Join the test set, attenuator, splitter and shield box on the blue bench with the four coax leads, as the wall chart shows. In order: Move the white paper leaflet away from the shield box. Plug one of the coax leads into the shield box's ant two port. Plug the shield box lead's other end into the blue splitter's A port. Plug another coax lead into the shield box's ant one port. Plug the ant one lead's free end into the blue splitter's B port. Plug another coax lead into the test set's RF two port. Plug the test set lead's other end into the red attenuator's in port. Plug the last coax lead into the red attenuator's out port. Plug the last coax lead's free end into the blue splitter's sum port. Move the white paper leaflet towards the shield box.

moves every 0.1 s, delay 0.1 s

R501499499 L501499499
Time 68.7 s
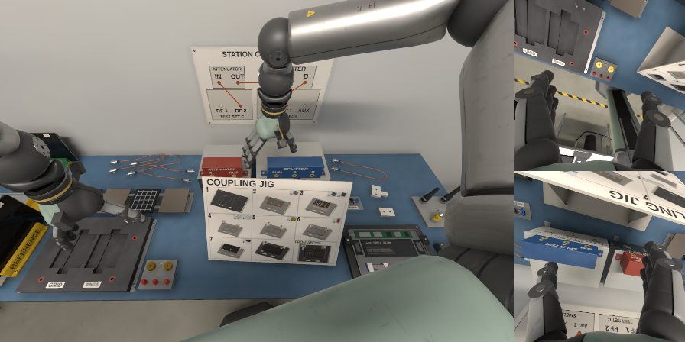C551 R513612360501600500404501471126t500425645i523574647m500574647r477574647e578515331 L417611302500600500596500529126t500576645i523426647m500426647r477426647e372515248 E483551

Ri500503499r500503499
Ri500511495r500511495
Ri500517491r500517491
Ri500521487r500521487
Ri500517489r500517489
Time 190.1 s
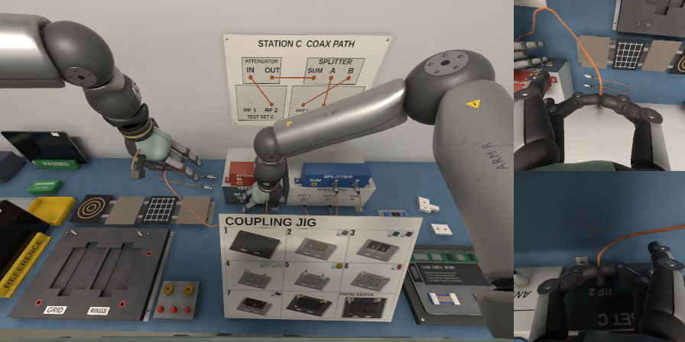C548 R511651344500599512400500498000t500490631i523578645m500506633r477578646e570536323 L444601343500598518400500501000t500510629i523421645m500494631r477420645e387511288 E500549

R500498497
hold
R500497497
hold
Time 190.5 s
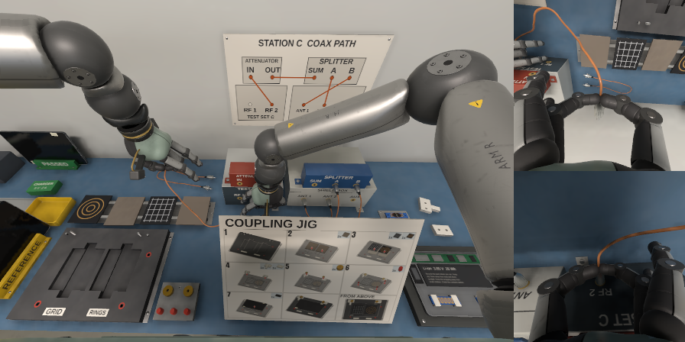C549 R511651343500599514400500499000t500490631i523578645m500506633r477578646e571536322 L444601342500598517400500501000t500510629i523421645m500494631r477420645e387510287 E500549

hold
hold
hold
hold
hold
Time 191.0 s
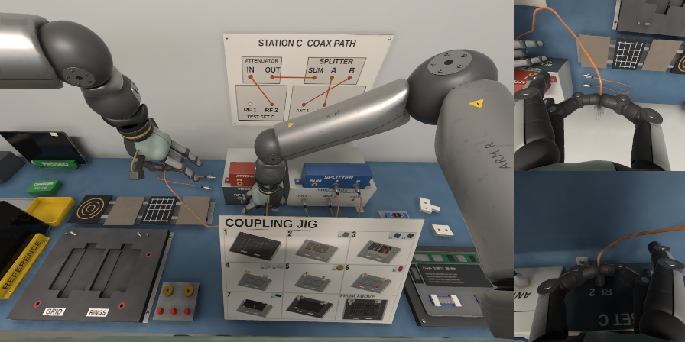C549 R511651342500599514400500499000t500490631i523578645m500506633r477578646e571536321 L444601342500598518400500501000t500510629i523421645m500494631r477420645e387510286 E500549

hold
hold
hold
hold
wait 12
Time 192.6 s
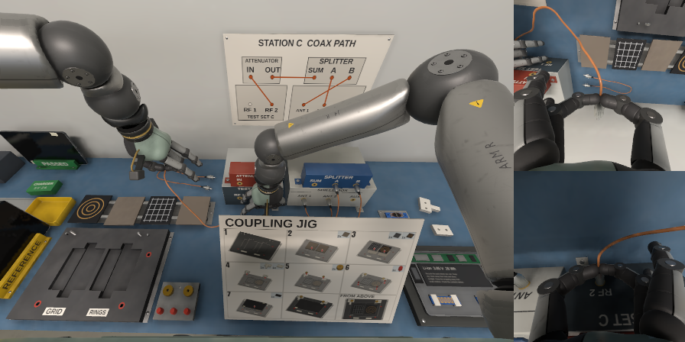C549 R511651342500599514400500498000t500490631i523578645m500506633r477578646e571536322 L444601342500598518400500501000t500510629i523421645m500494631r477420645e387510286 E500549

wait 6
R500498498t500524480m500466466r500500499
R500499498t500518485i500506497m500473474r500506497
Rt500504494i500514492m500492490r500516490
R500498497t500491499i500519489m500510497r500519489
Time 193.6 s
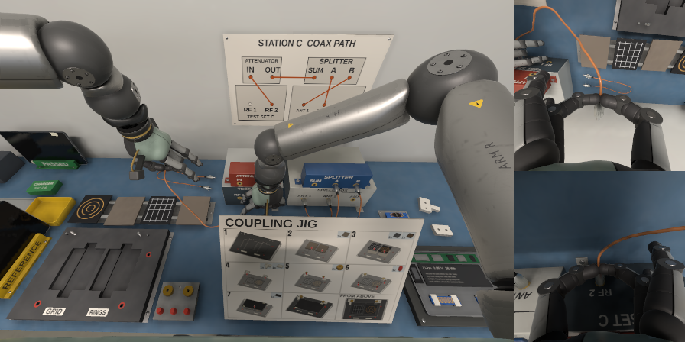C549 R511651342500599514400500498000t500490631i523578645m500506633r477578645e571536322 L444601342500598518400500501000t500510629i523421645m500494631r477420645e387510286 E500549

R501498496500500500500t500489498i500517489m500513497r500516489
R501494496t500488499i500513490m500515499r500511491
R501479495t500493500m500508501r500506495e502485497
R501462493501500500500t500497500r500503498e505474494
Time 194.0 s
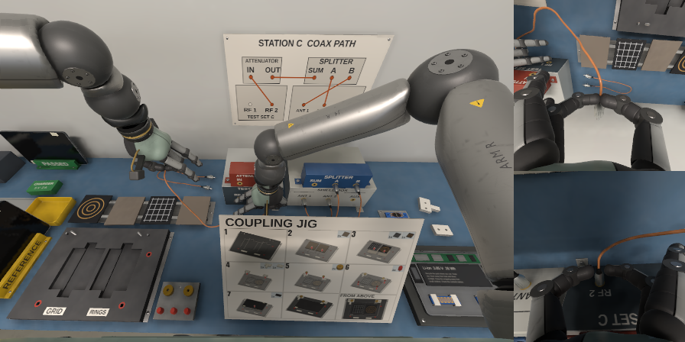C549 R511649341500599514400500499021t500480629i523599633m500519630r477597634e571533321 L444601342500598518400500501000t500510629i523421645m500494631r477420645e387510287 E500549

R501449494502500500500e508466490
R502443496503500500500m500499500r500503497e510464487 L504500498
R509445499503501500500t500501500e515467485 L519503496499501500500
R517452501503501500500e521471484 L537508495
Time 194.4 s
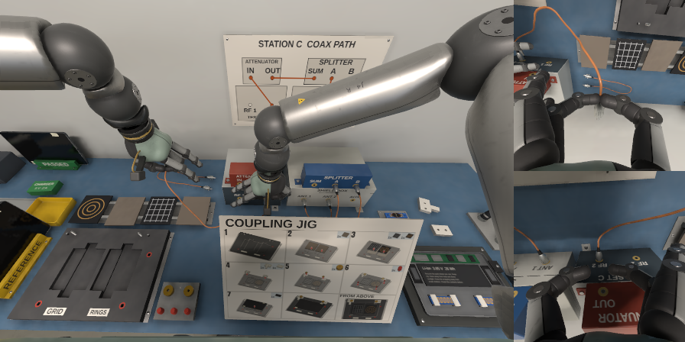C549 R511631340500599517400500499023t500479629i523599633m500520631r477600631e575522318 L445602342500598518400500501000t500510629i523421645m500494631r477420645e387511287 E500549

R532463504503501500500 L550512495499501501500
R546473507503500500500 L555513494498501501500
R555482508504500500500 L557514493e546501531
R558488508504501500500 L556516492499501500500e548503528
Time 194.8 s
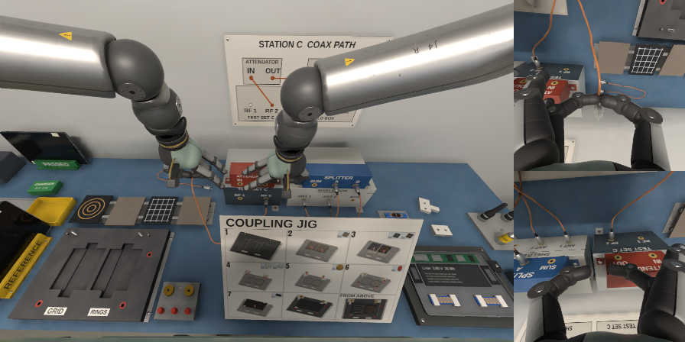C549 R526613343499598522400500499022t500480629i523599633m500519631r477603629e594512307 L467608340500599515400499503000t500510629i523421645m500494631r477420645e407509302 E500549

R558492508503501500500 L552521492498501500500e547509527
R558493508503500499500 L545526494498501499500e543515524
R558493509504500499500e543507470 L530532496e531519520
R556493508504501499500e540509469 L515535498499501499500t500488492i500501501m500519487r500501500
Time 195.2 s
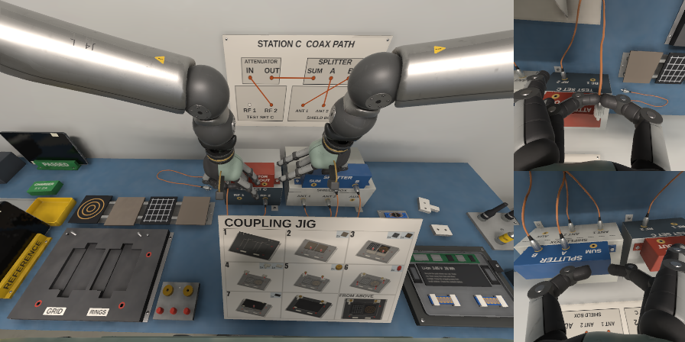C549 R548610346500596526400500500022t500480629i523599633m500519631r477603629e610513298 L486616338500599512400499504000t500510629i523421645m500494631r477420645e421512311 E500549

R556493508503501500500e538512467 L504533498t500486491m500522484
R557493508503501500500 L499528498499501500500i500502501m500521484r500502500
R557492508504501499500 L498515499t500488492m500518487r500502501
R557493508504501499500 L499505499t500489493m500517488
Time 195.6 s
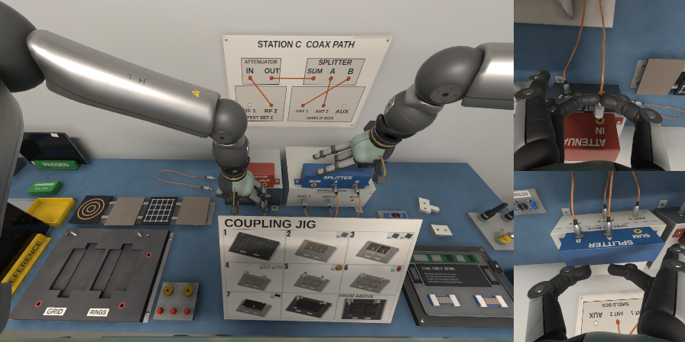C549 R576607351500595532400499501022t500480629i523599633m500519631r477603629e632521278 L490632337500599510400499505000t500510629i523423645m500494631r477422645e428522317 E500549

R553493508503500499500e521516472
R549493507503500499500e517518476 L499499499i500499499
R539494506503501499500e513518483
R530496504e509514489
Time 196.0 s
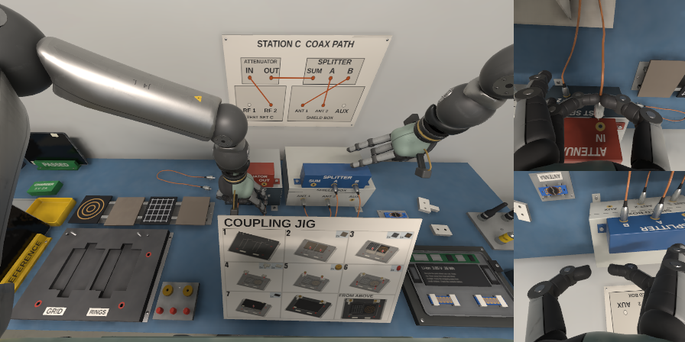C549 R599604355500593536400499501022t500480629i523599633m500519631r477603629e640529267 L490632337500599510400499506000t500510629i523423645m500494631r477423646e427522317 E500549

R516497502
hold
R498498499
hold
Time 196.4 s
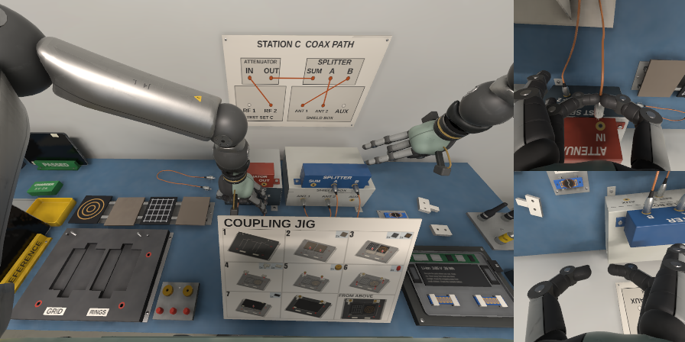C549 R605604356500593537400500502022t500480629i523599633m500519631r477603629e641531265 L490632337500599510400499506000t500510629i523423645m500494631r477423646e427522317 E500549

hold
hold
R498499499 L499499499
R497499499 L498499499
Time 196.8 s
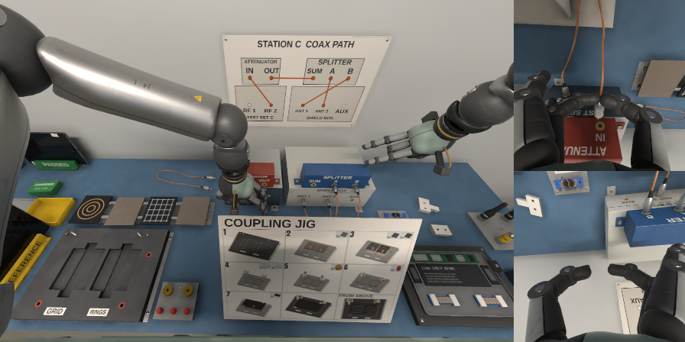C549 R605604356501593537400500502022t500480629i523599633m500519631r477603629e641531266 L490632337500599510400499506000t500510629i523423645m500494631r477423646e427522317 E500549

hold
R498498498 L498499499
hold
hold
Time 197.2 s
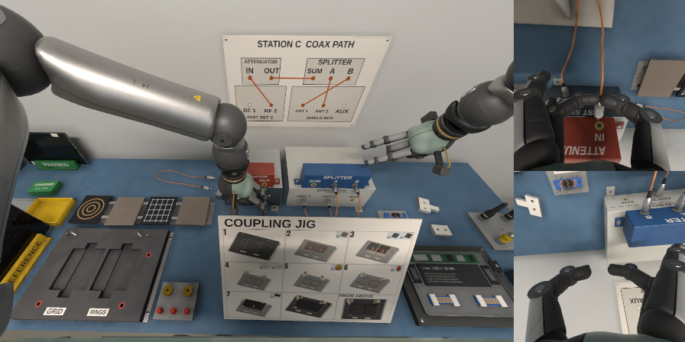C549 R605604356501593537400500502022t500480629i523599633m500519631r477603629e641531266 L490632337500599510400499506000t500510629i523423645m500494631r477423646e427522317 E500549

L498499504498500499500
L497499509495500499500
L496499511494500499500
L497499511495500500500
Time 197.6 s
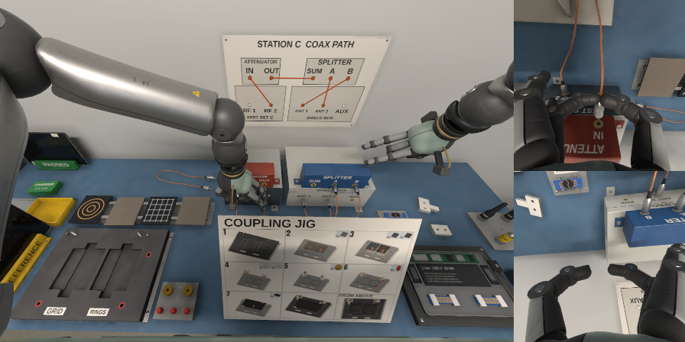C549 R605604356501593537400500502022t500480629i523599633m500519631r477603629e641531266 L489632340501600506400501506000t500510629i523423645m500494631r477423646e426523317 E500549

R499499499 L498499510
L499499508
hold
L499498503t500487491m500521485r500499499
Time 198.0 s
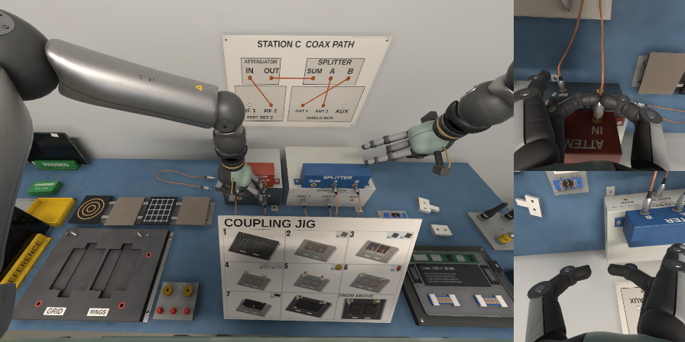C549 R605604356501593537400500502022t500480629i523599633m500519631r477603629e641531266 L488632343501600502400500506000t500510629i523423645m500494631r477423646e427524318 E500549

Lt500485489m500524481
Lt500483487m500526478
Lt500480484m500530473
L500496504501499500500t500479482m500532469
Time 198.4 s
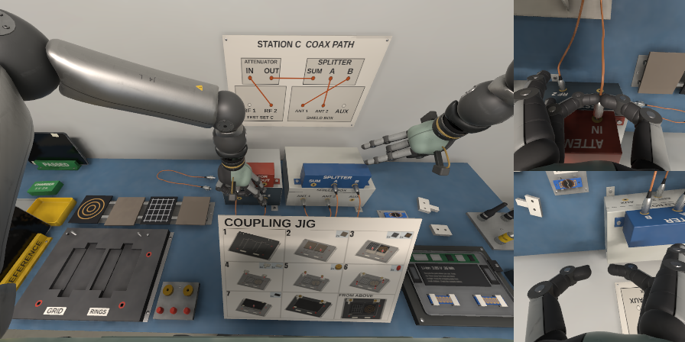C549 R605604356501593537400500502022t500480629i523599633m500519631r477603629e641531266 L488632344501600502400500506000t500510629i523423645m500493631r477423645e427524318 E500549

L501494506502499500500
L501494508t500479482
L501493510t500478482
L501494512
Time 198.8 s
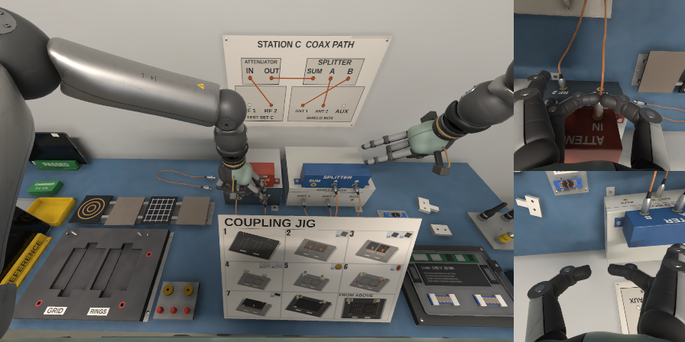C548 R605604356501593537400500502022t500480629i523599633m500519631r477603629e641531266 L489631345500600502400500505000t500510630i523423645m500493632r477422645e428524318 E500549

L501495512
hold
hold
hold
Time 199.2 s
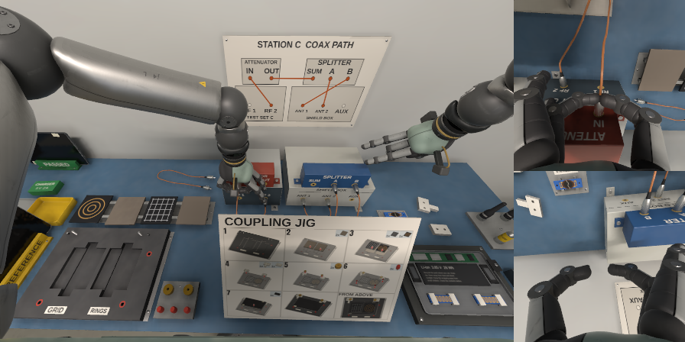C548 R605604356501593537400500502022t500480629i523599633m500519631r477603629e641531267 L489631346500600502400500505000t500509630i523423645m500493632r477422645e429524319 E500549

L499497507
L499497503
L499498499
L499498497
L499498496
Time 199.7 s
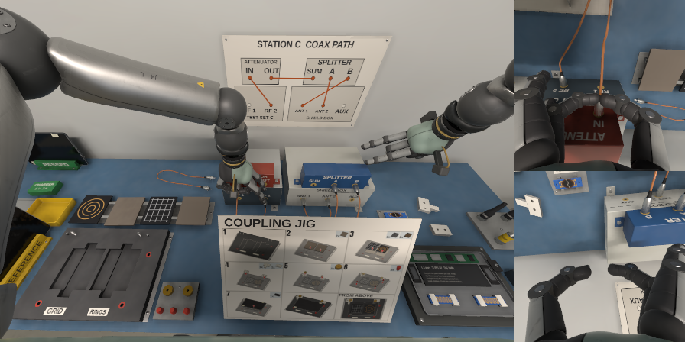C549 R605604356501593537400500502022t500480629i523599633m500519631r477603629e641531266 L489631345500600503400500505000t500509630i523423645m500493632r477422645e428523317 E500549

hold
hold
L499499497t500480484i500497499m500530472r500498499
Lt500492492i500488494m500516486r500489495
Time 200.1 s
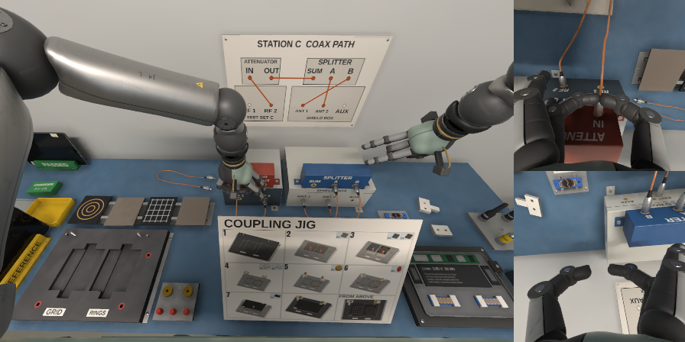C549 R605604355501593537400500502022t500480629i523599633m500519631r477603629e641531265 L489631344500600503400500505000t500509630i523422645m500493632r477422645e427523317 E500549

L499499496t500506498i500485492m500496496r500481490e502497499
L499499495t500511499i500482489m500488499r500482489
L499498495t500512500i500485489m500486500r500485489
L499495497i500489492
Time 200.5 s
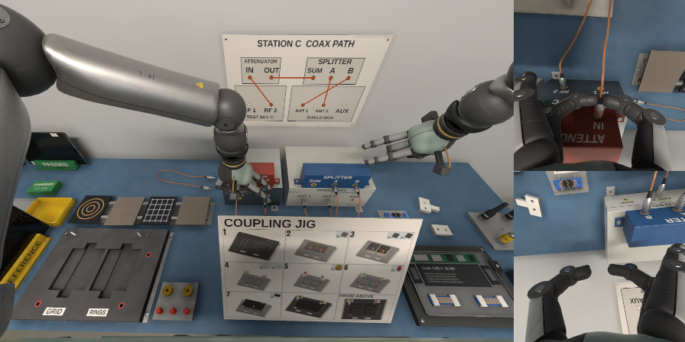C549 R605603356501593537400500502022t500480629i523599633m500519631r477603629e641531266 L489630344500600503400500505014t500517629i523403634m500485630r477403634e428522317 E500549

L499481495501501500500t500504500m500496500r500495495
L499466494501503500500r500498498
L497464496500507499500m500501500
L494472501500512499500
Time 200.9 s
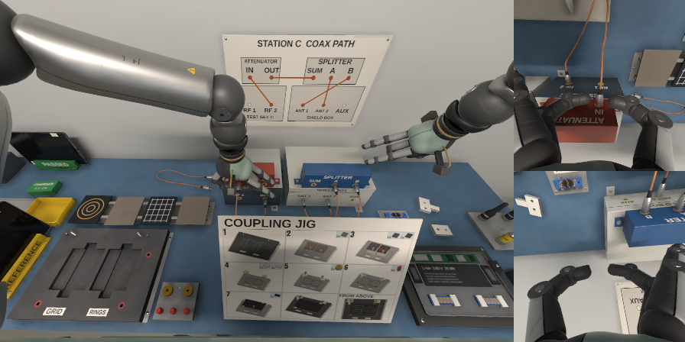C549 R605603356501593537400500502022t500480629i523599633m500519631r477603629e641531266 L489621342501600504400500508023t500521628i523398629m500480630r477398630e426517314 E500549

L485482515500518498500
L474489529500523497500e484493492
L465495540501528496500e484496493
L462498544501530496500e486503497
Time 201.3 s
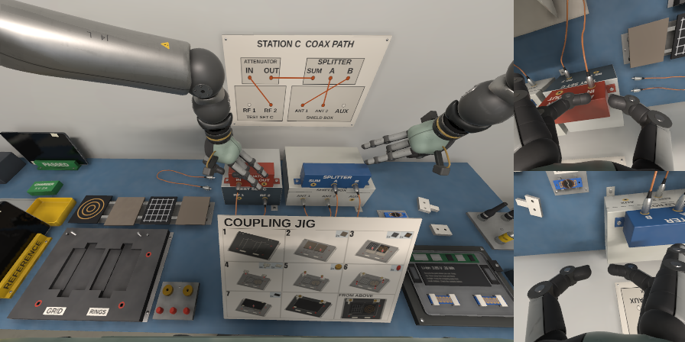C549 R605604356501593537400500502022t500480629i523599633m500519631r477603629e641531266 L481614351505600504407504537022t500521629i523398629m500481631r477397629e420513311 E500549

L460499546501531496500e489513503
L461499545500530497500e494520508
L462500543500529497500e503521511
L466502539500528497500e512522514
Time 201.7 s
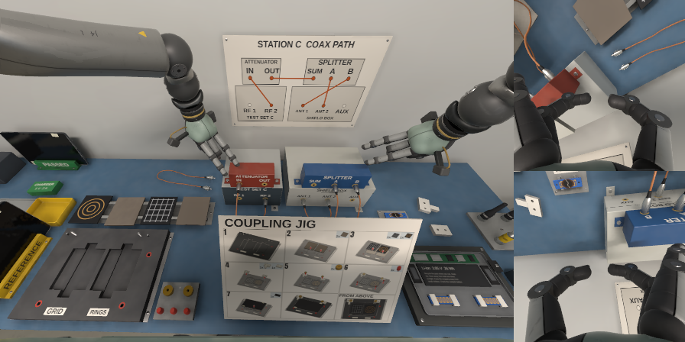C549 R605604356501593537400500502022t500480629i523599633m500519631r477603629e641531266 L465614371512599500433508574022t500521629i523398629m500481631r477397629e415517311 E500549

L473512531500527498500e517526516
L480524523500525498500e522531518
L487540515499525498500e525539518
L492552508499525498500e525542516
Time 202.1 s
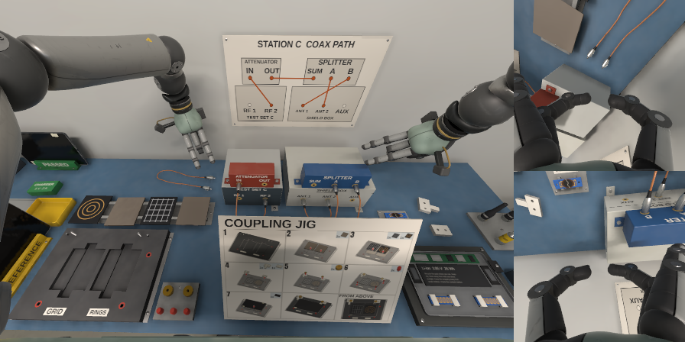C549 R605604356501593537400500502022t500480629i523599633m500519631r477603629e641531265 L453624384514599492471512595022t500521629i523398629m500481631r477397629e423532319 E500549

L497555503499523498500e525544514
L499551500499521498500e529544510
L500542499500516499500e526540507
L500531499500512499500e523530504
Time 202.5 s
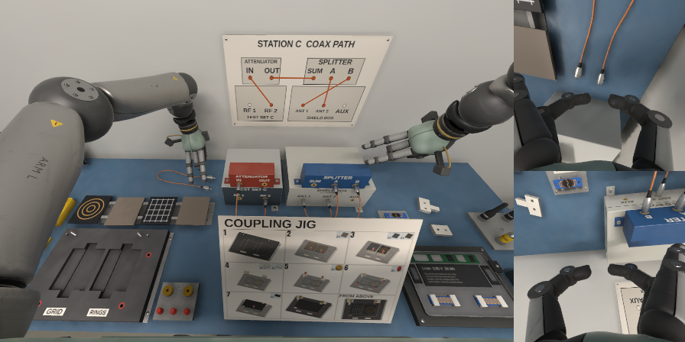C549 R605604356501593537400500502022t500480629i523599633m500519631r477603629e641531265 L453645385514598485499515599022t500521629i523398629m500481631r477397629e431546322 E500549

L499516498e514517502
L499505498501502500500
hold
L499499498500500500500
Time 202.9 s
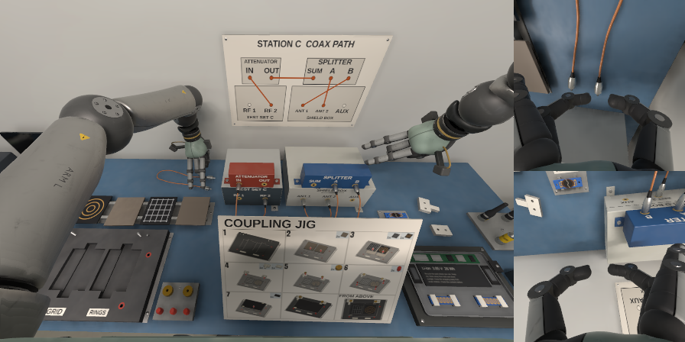C549 R605604355501593537400500502022t500480629i523599633m500519631r477603629e641531265 L453651385513598485507514599022t500521629i523398629m500481631r477397629e436553323 E500549

hold
hold
hold
hold
L498499497
